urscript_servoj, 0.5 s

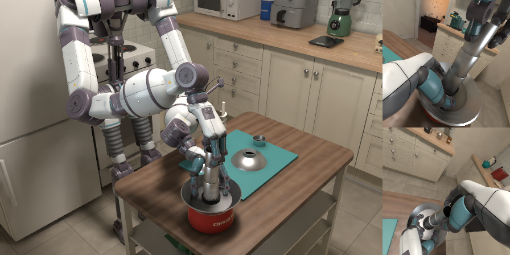R joints 57 22 -33 85 17 -93 44, 835 -197 269, -4 1 -100, 94 -33 -5, 47, tips 22 24 153, 30 91 154, 6 92 154. L joints 44 -1 -53 72 -24 -64 128, 818 -183 105, 59 -48 -64, -63 -78 0, 53, tips 23 -7 153, 22 -107 155, 9 -54 91. Torso joints 561. Base. Camera 1543 -893 929, -66 57 -49, 66 75 -1
servoj([1.0023, 0.3842, -0.5689, 1.4869, 0.3044, -1.6232, 0.7604]) # right
rq_move(153) # right
set_thumb([0.022, 0.024, 0.153]) # right
set_index([0.030, 0.091, 0.154]) # right
set_middle([0.006, 0.092, 0.154]) # right
servoj([0.7727, -0.0243, -0.9182, 1.2547, -0.4249, -1.1245, 2.2425]) # left
rq_move(141) # left
set_thumb([0.023, -0.007, 0.153]) # left
set_index([0.022, -0.107, 0.155]) # left
set_middle([0.009, -0.054, 0.091]) # left
set_torso([0.561])
set_base([0.000, 0.000, 0.0000])

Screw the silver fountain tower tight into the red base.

servoj([1.0535, 0.4819, -0.5561, 1.3489, 0.9681, -1.3744, -0.2725]) # right
rq_move(155) # right
set_middle([0.006, 0.091, 0.154]) # right
servoj([0.7733, -0.0259, -0.9172, 1.2479, -0.4222, -1.1244, 2.2424]) # left
rq_move(138) # left
set_thumb([0.021, -0.007, 0.153]) # left
set_index([0.021, -0.109, 0.154]) # left
set_base([0.000, 0.000, 0.0001])
